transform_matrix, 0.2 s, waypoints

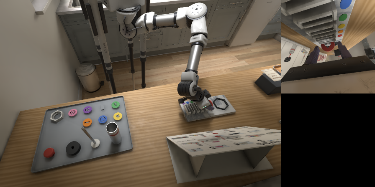R 780 198 941, 20 70 -69, -96 28 0, 60. Base. Camera 979 -298 1533, -56 27 -78, 45 89 -1
matrix: -0.194 -0.961 0.197 0.780 -0.662 0.277 0.697 0.198 -0.724 0.005 -0.689 0.941; gripper: 0.060
base: 0.000 0.000 0.000

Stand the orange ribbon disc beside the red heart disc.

matrix: -0.164 -0.970 0.180 0.766 -0.723 0.242 0.647 0.163 -0.672 -0.024 -0.741 0.958
base: -0.001 0.000 0.000
